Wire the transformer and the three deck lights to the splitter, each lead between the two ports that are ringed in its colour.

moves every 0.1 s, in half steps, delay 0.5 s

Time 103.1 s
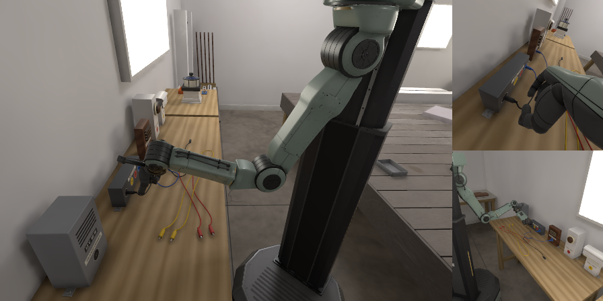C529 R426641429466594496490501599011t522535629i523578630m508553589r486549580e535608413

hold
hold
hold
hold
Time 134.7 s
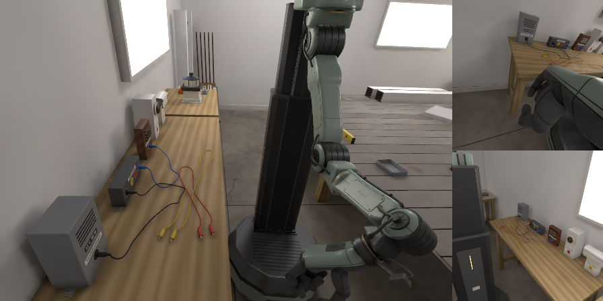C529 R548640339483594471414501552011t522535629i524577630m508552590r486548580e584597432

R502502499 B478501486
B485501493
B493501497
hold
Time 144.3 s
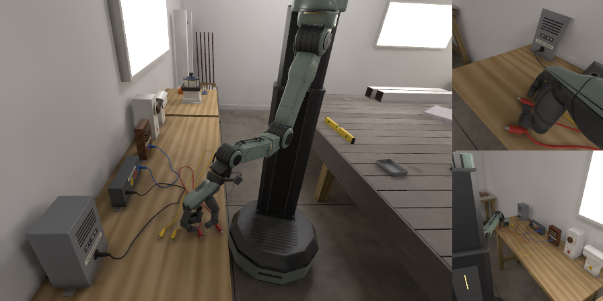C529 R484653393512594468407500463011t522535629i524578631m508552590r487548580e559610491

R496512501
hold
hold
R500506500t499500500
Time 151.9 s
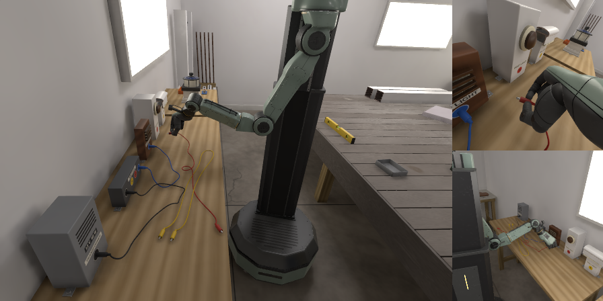C529 R426642553467594491474500596000t523541628i525566631m508555575r487551567e541608524

Rt502508497i502492496
R502502499503500501500t502505498i501495497
Rt502504499i501496498
Rt501504499m500499501r500500501
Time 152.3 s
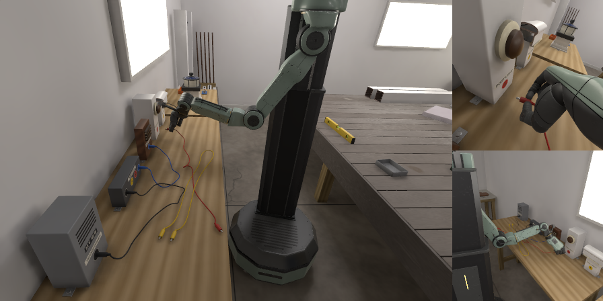C529 R421645567466594495487500599000t523541628i525566631m508555575r487551567e533604528

hold
R500500500
R494506516500506500500
R488512532500510500500
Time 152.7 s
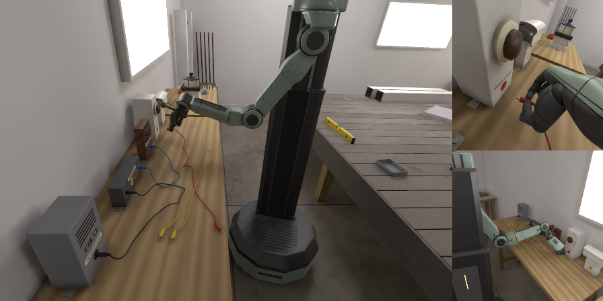C529 R421645567466594496488499599000t523541628i525566631m508555575r487551567e533604527

R489510527500508500500
Rt501505498
R500498500500500500500
R502498499
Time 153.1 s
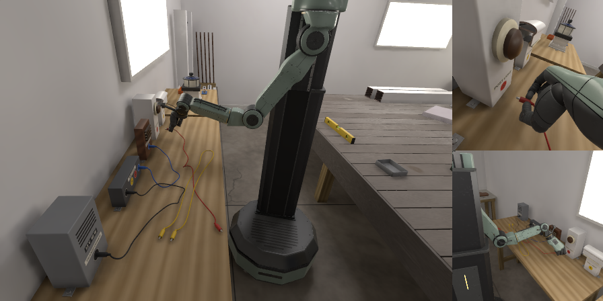C529 R421645568466594497488499599000t523541629i525567631m508554576r487552568e532603528

hold
hold
hold
hold
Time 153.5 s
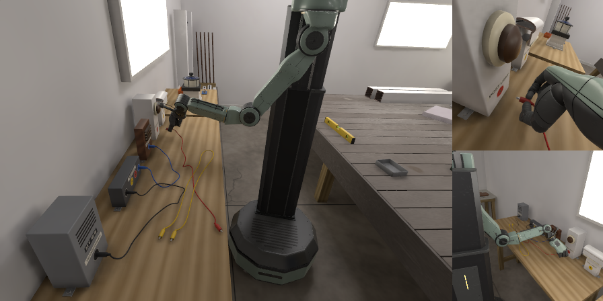C529 R419647572466594498493499600000t523541629i525567631m508554576r487552568e530602529

hold
hold
hold
R479504497498502501500
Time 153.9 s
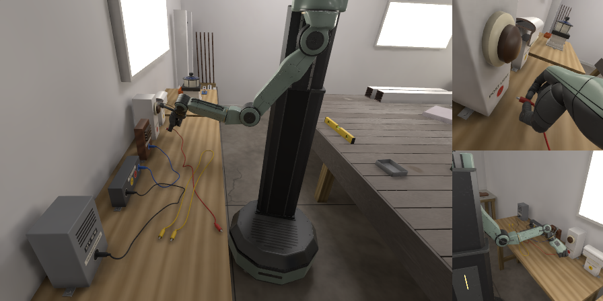C529 R419647572466594498493500600000t523541629i525567631m508554576r487552568e530602529

R457508498498504501500
R452504497
R459502497t501506498i501494497
R474498498t501507497i501493496
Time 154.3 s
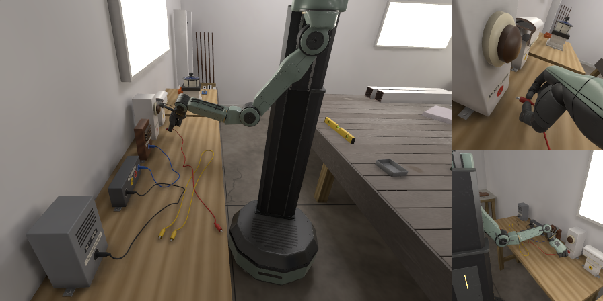C529 R419647572466594498493500600000t523541629i525567631m508554576r487552568e530602529

R487498499t501508497
R493500500t501507497r500500499
R493498500t501504498i501496497
R494498499
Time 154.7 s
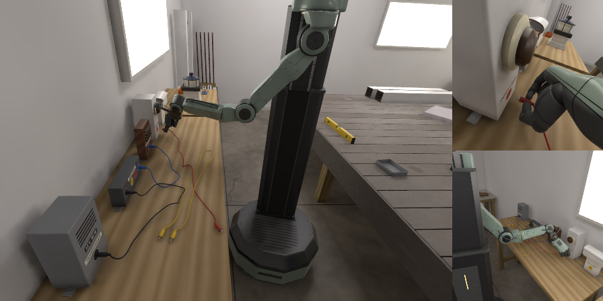C529 R411649572465594498495500600000t523541629i525567631m508554576r487552568e521595530

R494500499t501505498i501495497
Rt501506498i501494497
Rt502507498i501493497
Rt502508497i501492496
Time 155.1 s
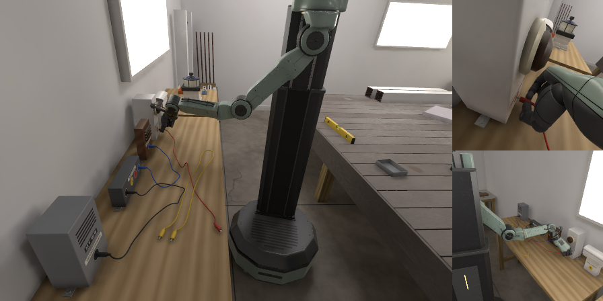C529 R408648571465594498495500600000t523541629i525566631m508554576r487552568e518593530

hold
Rt502509496i502491495m500500499
Ri502491496
hold
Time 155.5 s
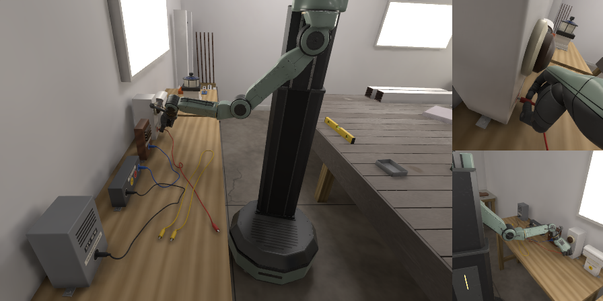C529 R407648571465594498495500600000t522541628i525567631m508554576r487551567e518593530

hold
hold
hold
hold
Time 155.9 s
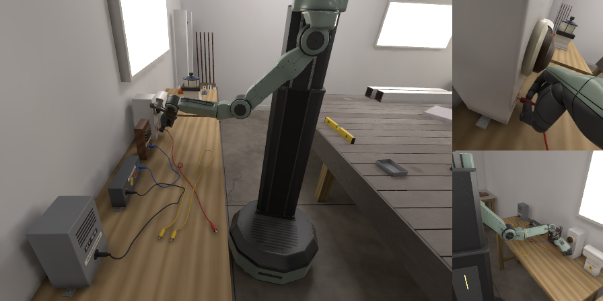C529 R407648571465594498495500600000t522542628i525566631m508554576r487551567e518593530

hold
hold
Rt503516492i502485491m500500502r500500502
Rt505524486i505477484
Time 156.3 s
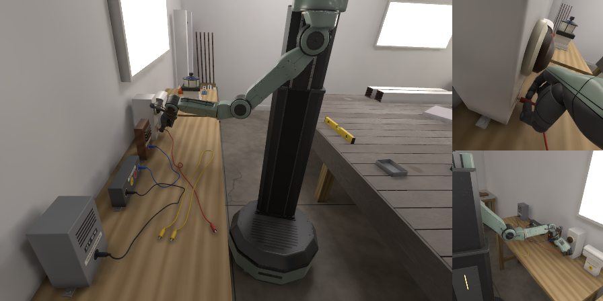C529 R407648572465594498495500600000t523542628i525566631m508554575r487551567e518593530

R493498497t505527483i505475481m500500501r500500501
R489498495t505528482i505474480
R487500495i506474481r500500499
R484500494m500500499
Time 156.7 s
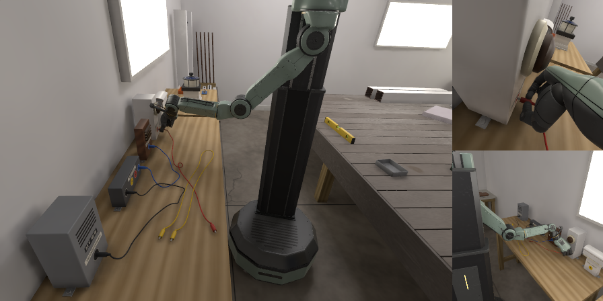C529 R407648572465594498495500600000t523542628i525566631m508554575r487551567e518593530

R483498492
R482496491
R479496490
R476496490t504527483
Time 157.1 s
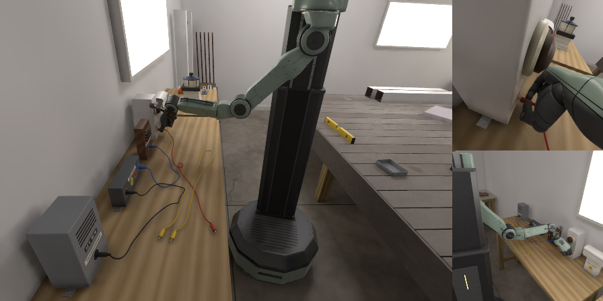C529 R407648571465594498495500600000t523543628i525566631m508554577r487551568e517592530

R473496489
R476496490
R475496488
R472496488501498502500
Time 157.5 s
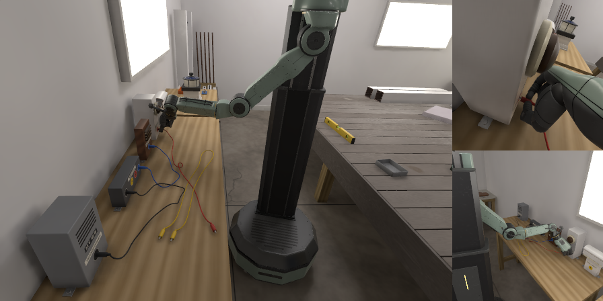C529 R406649571466594498496500600000t522543628i525566631m508554576r487551568e516591530

R474496486
R475496488
hold
hold
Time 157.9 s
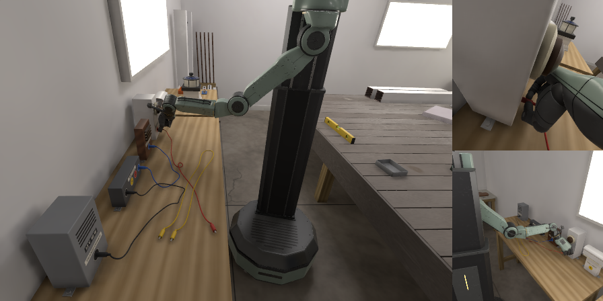C529 R405648571466594498496500600000t519544628i524567632m508554576r487551568e514589530

hold
hold
hold
hold
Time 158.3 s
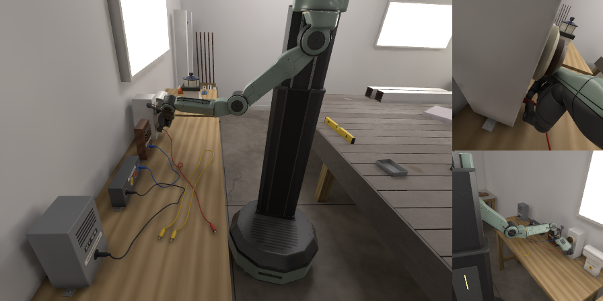C529 R404648571465594499497500600000t517544628i524567632m508554576r487551568e513588530

hold
hold
hold
hold
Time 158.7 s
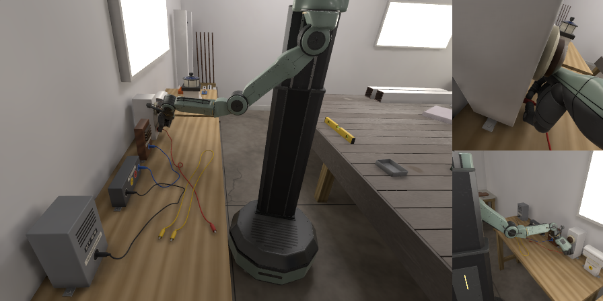C529 R404648571465594499497500600000t517544628i524567632m508554576r487551568e513588530

R490500492
R501502497
R506502498
R506502498
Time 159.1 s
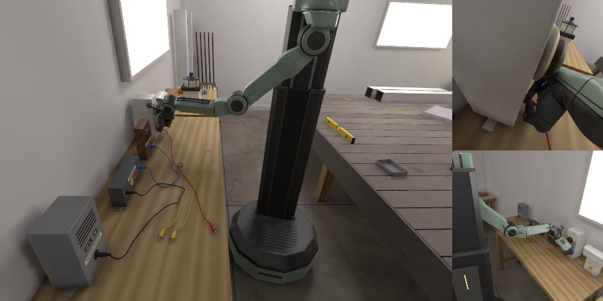C529 R404648571465594499497500600000t517544628i524567632m508554576r487551568e513588530

hold
R505502497
hold
hold
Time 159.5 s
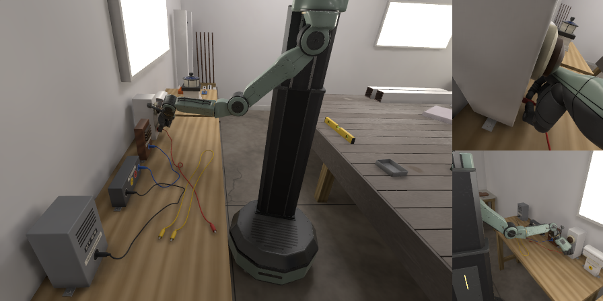C529 R404648571464593498496500600000t518544628i524567632m508554576r487551568e515590530

hold
R503500498t506523486i506476483
R502498499500500500500t502510495i502489494
Rt500499500i500499500
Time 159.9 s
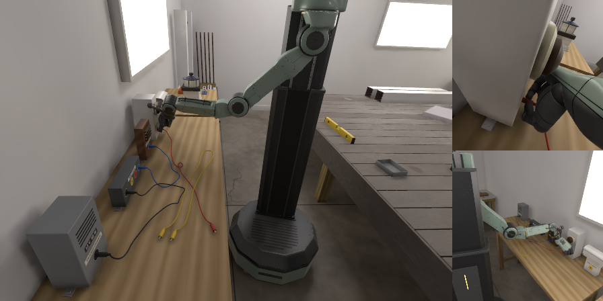C529 R404648571465594498495500600000t519544628i525567632m508554576r487551568e515590530

R503498498i500501500
R512490499t500499500
R522480500i500501499
R536472502t500498500i500502500
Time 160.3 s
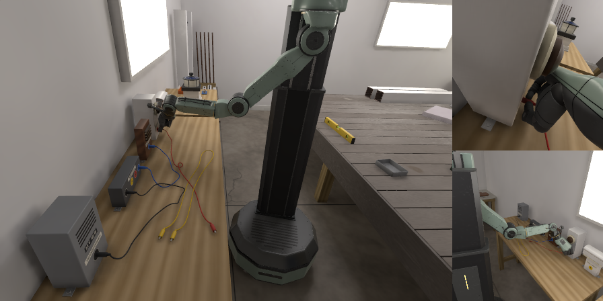C529 R404648571465594498495500600000t519543628i524567632m508554576r487551568e515590530

R547472505499500498500t501495500i499507499m500499503r500499502
R547478505t502492500i499509499m500499507r500498506
R537484504t502494500m500498509r500497508
R521494503t502497500m500499508r500498508
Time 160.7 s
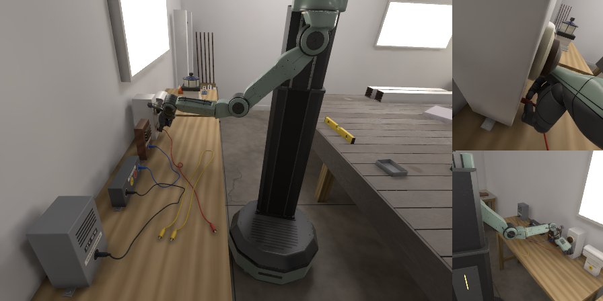C529 R406647571465594498495500600000t519542628i524568632m508554576r487551568e518593530

Rm500500506r500499506
R500500500m500501504
Rr500500502
Rm500501502
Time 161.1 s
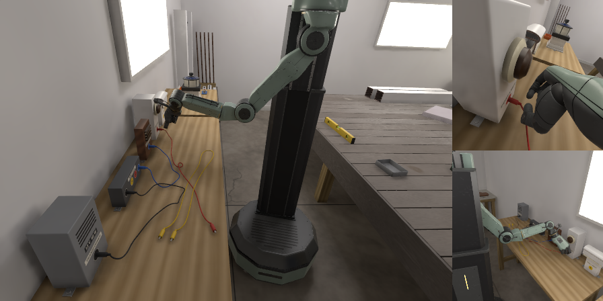C529 R415641572465594498495500600009t520536628i523575631m508552581r487550571e526599529

hold
hold
hold
hold
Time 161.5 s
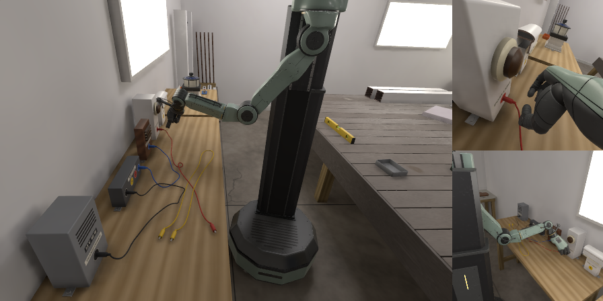C529 R417641572465594498495500600011t522535628i523578631m508552588r487548579e527600529

hold
hold
hold
hold
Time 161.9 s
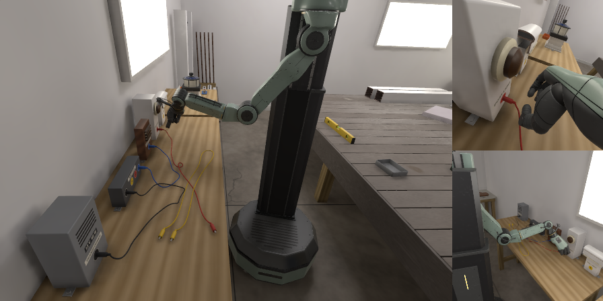C529 R417641572466594498495500600012t522535628i523578631m508553590r487548579e527599529

hold
hold
hold
hold
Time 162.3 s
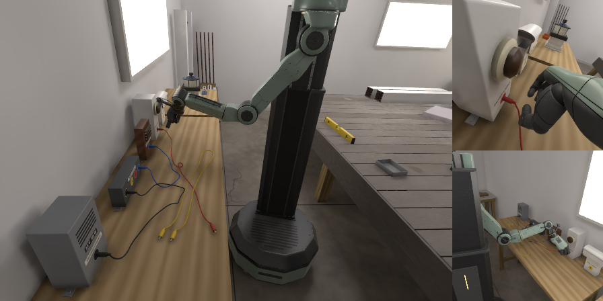C529 R417641572466594498495500600012t522535628i523578631m508553590r487548579e527599529

hold
hold
hold
hold
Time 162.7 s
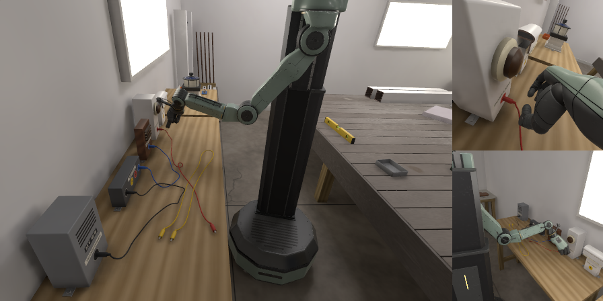C529 R417641572466594498495500600012t522535628i523578631m508553590r487548579e527599529

hold
hold
hold
R515500480502492499500t501497500i500503499
